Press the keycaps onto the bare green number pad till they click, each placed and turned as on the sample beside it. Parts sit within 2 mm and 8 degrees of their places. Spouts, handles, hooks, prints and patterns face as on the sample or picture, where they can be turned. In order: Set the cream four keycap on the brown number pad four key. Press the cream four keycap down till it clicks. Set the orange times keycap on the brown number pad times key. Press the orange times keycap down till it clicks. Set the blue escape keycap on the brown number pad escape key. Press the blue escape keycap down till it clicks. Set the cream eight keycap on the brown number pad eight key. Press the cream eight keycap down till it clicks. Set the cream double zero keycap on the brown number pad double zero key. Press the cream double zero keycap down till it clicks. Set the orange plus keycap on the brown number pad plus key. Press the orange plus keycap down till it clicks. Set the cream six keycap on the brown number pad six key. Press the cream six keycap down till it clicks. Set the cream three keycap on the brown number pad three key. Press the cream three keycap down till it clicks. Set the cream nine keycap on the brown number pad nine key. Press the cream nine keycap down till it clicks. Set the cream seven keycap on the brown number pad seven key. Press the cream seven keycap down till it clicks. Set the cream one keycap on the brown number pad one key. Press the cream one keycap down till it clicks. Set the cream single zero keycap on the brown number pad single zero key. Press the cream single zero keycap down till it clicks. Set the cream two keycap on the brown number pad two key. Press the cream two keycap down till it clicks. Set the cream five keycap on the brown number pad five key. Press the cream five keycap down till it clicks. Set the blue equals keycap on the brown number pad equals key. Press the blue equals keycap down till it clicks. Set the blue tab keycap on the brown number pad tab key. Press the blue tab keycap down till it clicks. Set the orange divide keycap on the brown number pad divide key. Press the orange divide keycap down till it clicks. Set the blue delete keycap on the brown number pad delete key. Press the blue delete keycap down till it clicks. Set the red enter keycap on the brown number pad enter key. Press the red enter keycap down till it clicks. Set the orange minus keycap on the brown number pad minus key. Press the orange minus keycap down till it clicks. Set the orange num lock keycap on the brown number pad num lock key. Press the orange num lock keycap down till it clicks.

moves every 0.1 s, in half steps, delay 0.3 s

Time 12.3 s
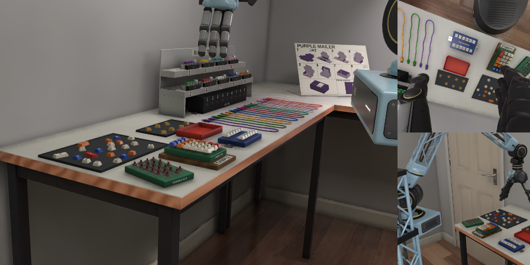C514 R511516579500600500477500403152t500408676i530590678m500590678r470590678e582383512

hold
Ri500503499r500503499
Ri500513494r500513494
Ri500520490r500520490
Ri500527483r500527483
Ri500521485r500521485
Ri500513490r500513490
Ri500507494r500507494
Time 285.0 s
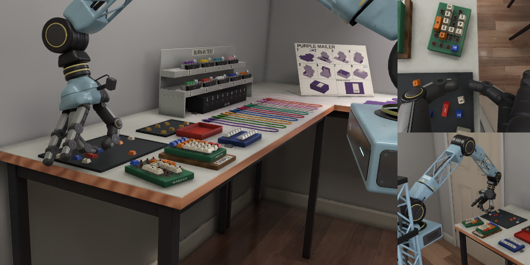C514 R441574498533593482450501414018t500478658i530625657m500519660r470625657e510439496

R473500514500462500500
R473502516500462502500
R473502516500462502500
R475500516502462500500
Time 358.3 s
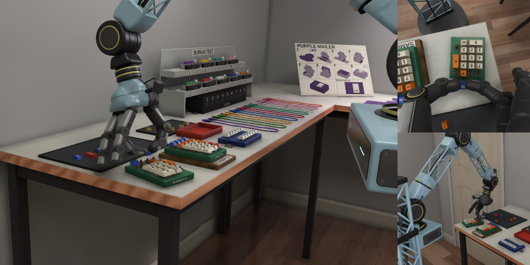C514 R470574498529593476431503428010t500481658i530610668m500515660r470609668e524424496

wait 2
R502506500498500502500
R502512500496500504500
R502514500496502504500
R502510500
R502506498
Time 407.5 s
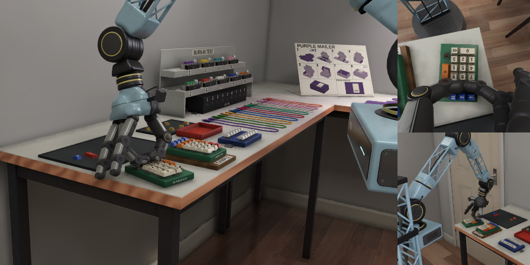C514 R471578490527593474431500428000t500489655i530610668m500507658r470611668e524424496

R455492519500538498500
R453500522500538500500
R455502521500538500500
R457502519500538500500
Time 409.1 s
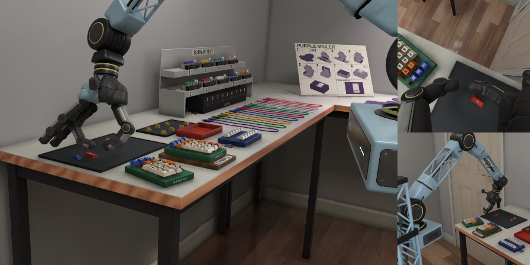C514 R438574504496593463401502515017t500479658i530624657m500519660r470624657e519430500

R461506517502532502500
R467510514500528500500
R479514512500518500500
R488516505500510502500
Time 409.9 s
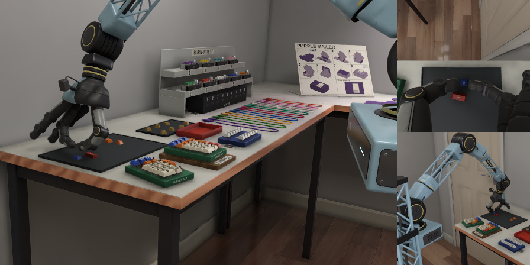C514 R423577511482593467415502553017t500479658i530624657m500519660r470624657e514435499

hold
R500506500
R498514498
R498524498500498500500
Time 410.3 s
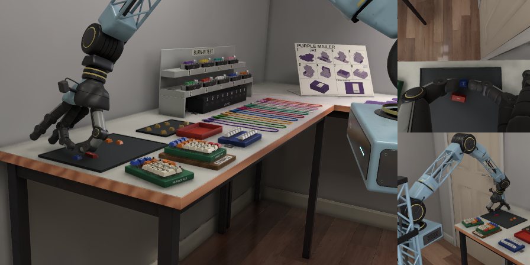C514 R423578511482593467416502554017t500479658i530624657m500519660r470624657e514435499

R498526498
R500520500
R500512500r500498502
Rr500499502
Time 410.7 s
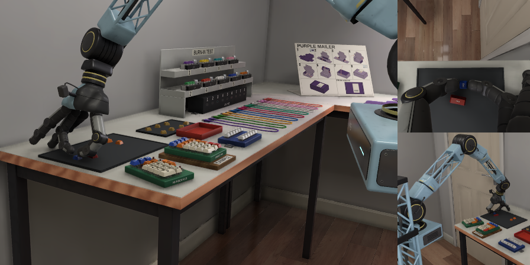C514 R423582511482593467415502553017t500479658i530624657m500519660r470625656e513438500

R500508502498500498500
hold
Rr500499501
Rt500501500m500499500r500498502
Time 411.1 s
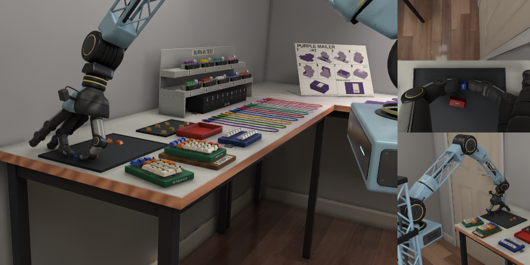C514 R423582511480593469415500553017t500479658i530624657m500519660r470627655e513438500

Rt500505500m500495500
hold
Rm500496501
Rt500499500m500499500
Rt500500499i500497503m500498498r500496504
Ri500494505r500494505
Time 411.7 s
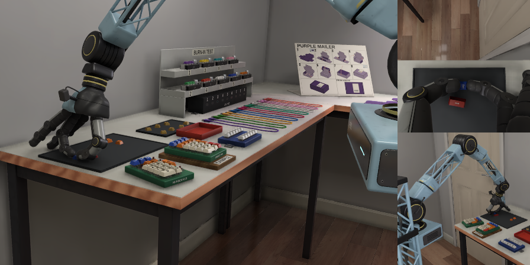C514 R423583511480593469415500553011t500482657i530624657m500516660r470627655e513438500

R502506500t500501500i500493506m500497499r500493506
Ri500493506r500492507
R502512500i500493505r500493506
R502518500i500496503
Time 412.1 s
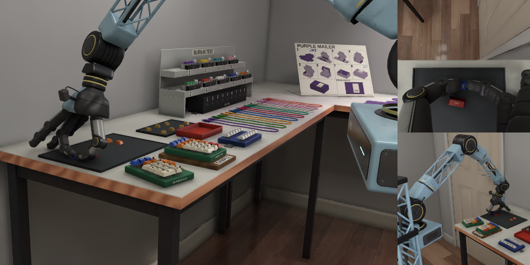C514 R423583511480593469415499553011t500481657i530622660m500515659r470626656e513438500

R502526500
R502530500i500499501
R502532500
R502530500
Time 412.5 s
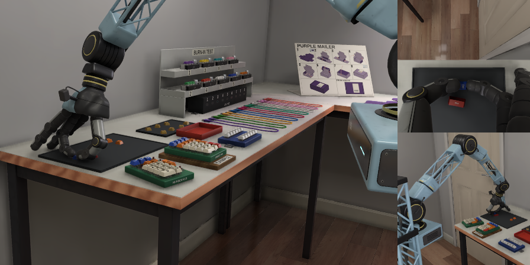C514 R423583511480593469415499553011t500481657i530613666m500515660r470626656e513438500

R502526500
R502524500i500501499
R502520500
R502518500
R502514500i500499501
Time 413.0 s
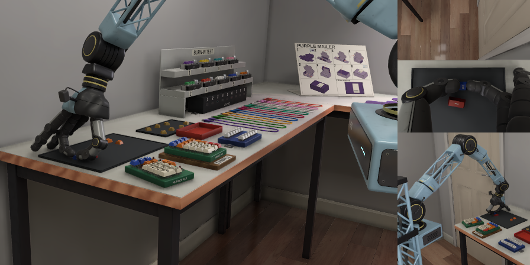C514 R423583511480593470415499553011t500481656i530613667m500515659r470626656e513438500

R502512500
R502508500
R502506500i500501499
R502504500e494506498
R502500500
R502496498i500499500r500493506
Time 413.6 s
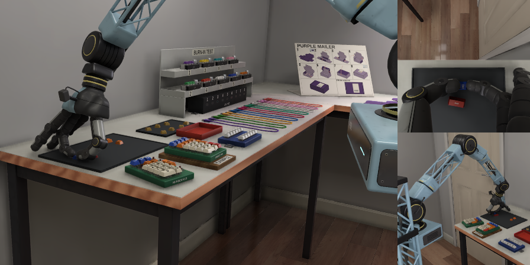C514 R423583511480593469415499553011t500481657i530612667m500515660r470626656e513438500

R502492498
R502486498t500502499i500499501r500493506
R500482498r500492506
R500484500r500492506
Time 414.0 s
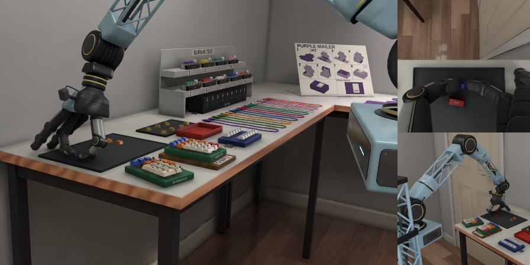C514 R423582511481593469415500553011t500481658i530612667m500515660r470624657e513437499

R500488500r500493505
hold
R500498500
hold
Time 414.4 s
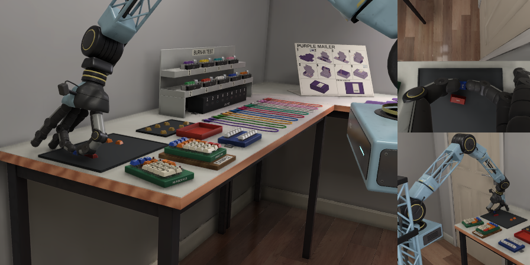C514 R423579511481593468415501553011t500481658i530612667m500515660r470616664e513436499

hold
R518488497500502500500
R538478493500504500500
R571476489500508500500
R595484485500512500500
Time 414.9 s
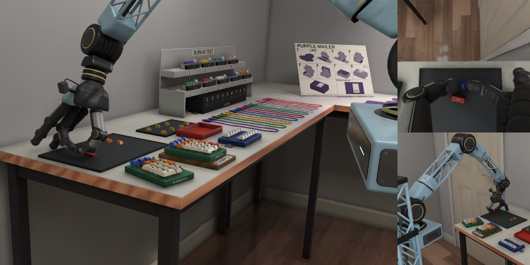C514 R423578511482593467415502553011t500481658i530612667m500515660r470612667e514436499

R611488484500514500500
R613488482500514500500
R613492482500512500500
R609494482500512500500
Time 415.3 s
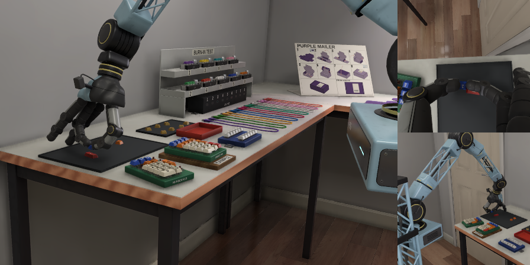C514 R439574508479593469419501559011t500481658i530612667m500515660r470612667e526423498

R597496483500512498500
R581500486500510498500
R553510490
R530516496
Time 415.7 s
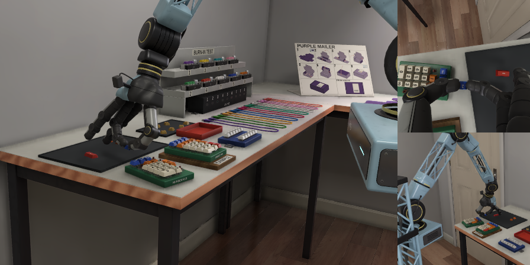C514 R459573505475593471424500565011t500481658i530612667m500515660r470612667e537414498

R510512497498500498500
hold
hold
hold
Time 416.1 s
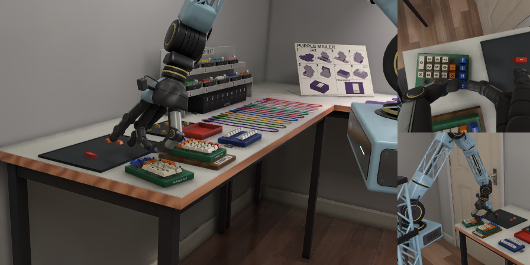C514 R471574503475593473427500569011t500481658i530612667m500515660r470612667e543411499

hold
hold
hold
R500508500500502498500
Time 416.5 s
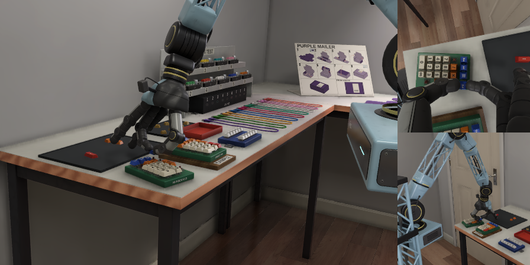C514 R471574503475593472427501569011t500481658i530612667m500515660r470612667e543411499

R500514500498502496500
R498514500
R498510500e490506501
Re494504498
R502504498
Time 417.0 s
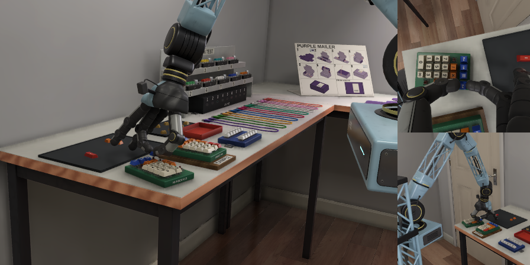C514 R471576503476593471428503569011t500481658i530612667m500515660r470612667e541412500

hold
hold
hold
hold
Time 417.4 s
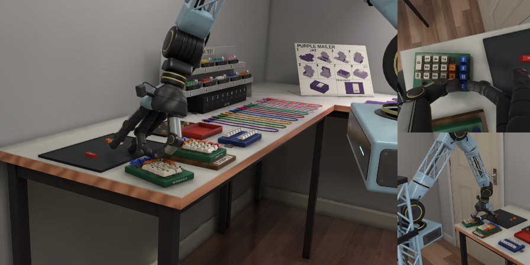C514 R471577502476593471428503569011t500481658i530612667m500515660r470612667e540413499

hold
R498500500
R496500498
hold
hold
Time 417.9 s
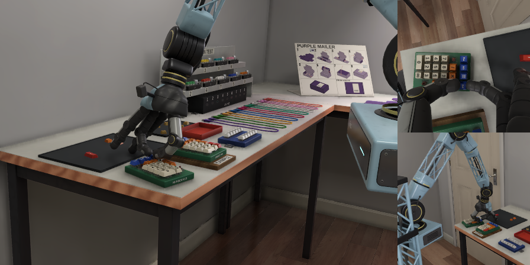C514 R471577503476593471428503569011t500481658i530612667m500515660r470612667e540413500

hold
hold
hold
hold
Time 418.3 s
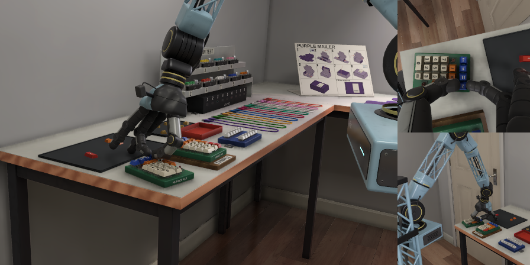C514 R471577502476593471428503569011t500481658i530612667m500515660r470612667e540413499

hold
R500502498
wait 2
R500500500
hold
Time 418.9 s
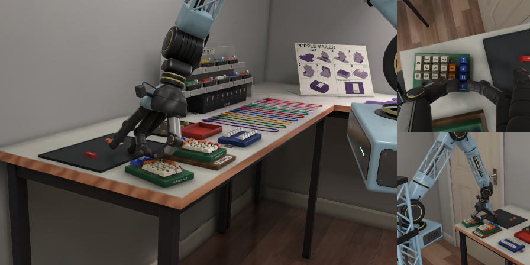C514 R471578502476593471428503569011t500481658i530612667m500515660r470612667e540413499

hold
R500496500
R500492500
R502488500
R502488502
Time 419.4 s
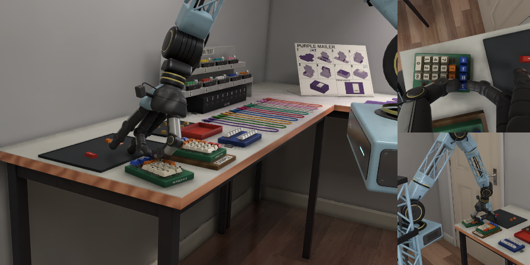C514 R471577502476593471428503569011t500481658i530612667m500515660r470612667e540413499

R502490504
R502494506
R502496504
hold
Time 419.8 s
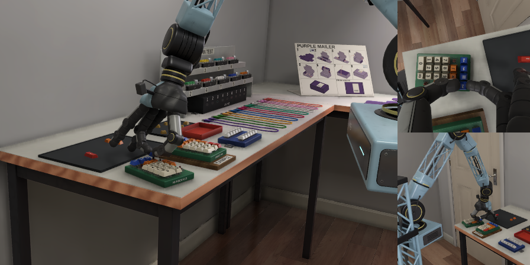C514 R471575502476593471428503569011t500481658i530612667m500515660r470612667e541411498

hold
hold
hold
hold
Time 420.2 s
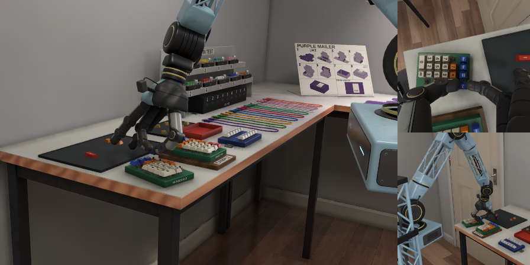C514 R471575503476593471428503569011t500481658i530612667m500515660r470612667e542411498

hold
R500506498498500500500
R498512496496502498500
R498514498
R498510500
R500506500
R500504500
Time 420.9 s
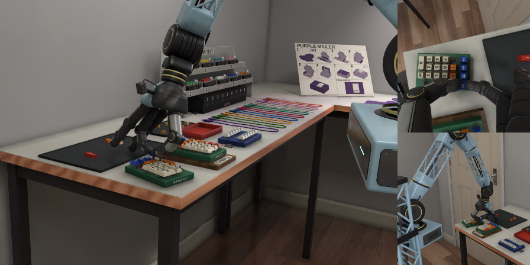C514 R471576502477592470429505570011t500481658i530612667m500515660r470612667e540413499

hold
hold
hold
hold
hold
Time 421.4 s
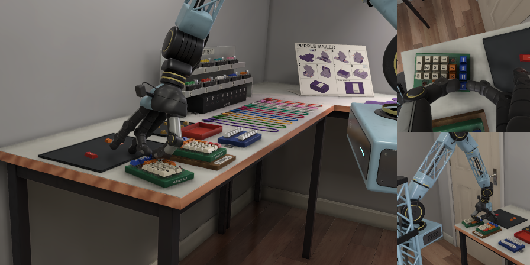C514 R471577502477593470429505570011t500481658i530612667m500515660r470612667e540413500

hold
R498502498
hold
hold
Rm500497499r500498501
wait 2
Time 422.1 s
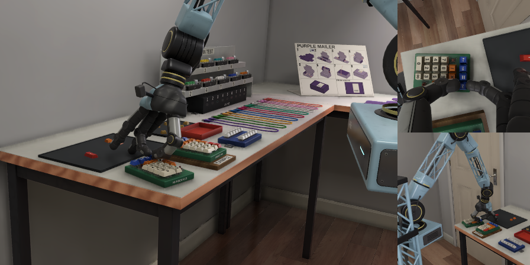C514 R471577502476593470429504570010t500481658i530612667m500514660r470612667e540413500

R500496498t500502499
R500492500i500499500
R500488500
R502488502t500502500i500498501m500498499r500499501
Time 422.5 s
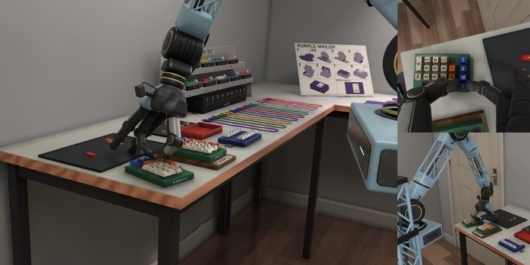C514 R471577502476593470429504570009t500481658i530612667m500514660r470612667e540413500

R504490502m500498499
R504494504
Rt500501501i500515489m500500501r500515489
Rt500504501m500497502
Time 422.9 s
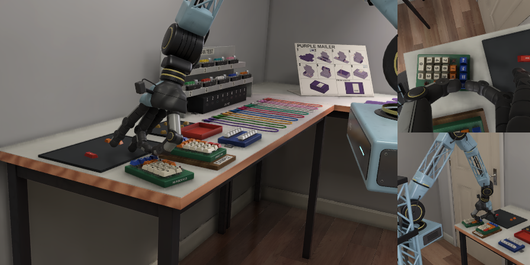C514 R471575502477592470429505570005t500483657i530610668m500512659r470610668e541412499

hold
Rt500505500m500496500
R498502498504500504500t500505500
R496504498509500507500t500501499i500499500m500497498r500499500
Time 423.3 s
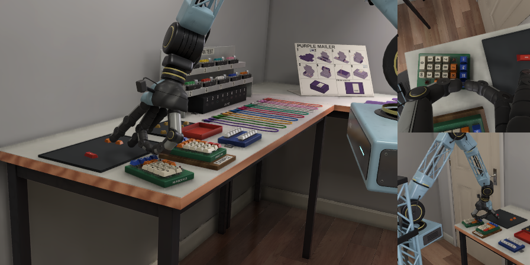C514 R471575503477592470429505570001t500486658i530623659m500510660r470623659e541412499

R498510498t500501499i500497503m500496498r500497503
R500514500i500495504r500495504
R500514500i500492506m500496498r500492506
R500512500r500493505
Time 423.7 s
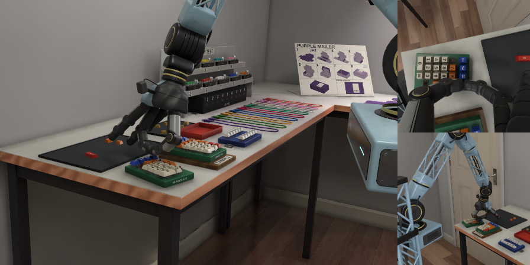C514 R471575503474593473429500570000t500488658i530623658m500509660r470623658e542411499

R500514500t500502499i500494505m500495498r500493505
R500518500t500504498i500493505m500492496r500493505
Rt500504499i500492505r500492505
Ri500492505r500492505
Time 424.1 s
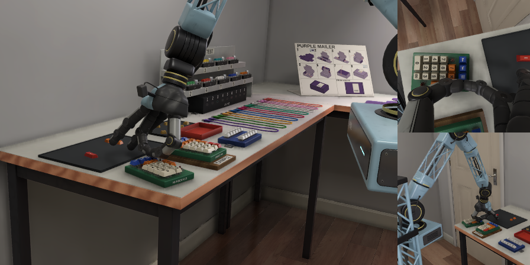C514 R471577503474593473429500570000t500489656i530615665m500508659r470615665e541412500

Ri500492505r500492505
Ri500492505r500492505
R500508502t500503500i500494503m500493498r500495503
R496490502500496500500t500499501i500505497m500499500r500503498
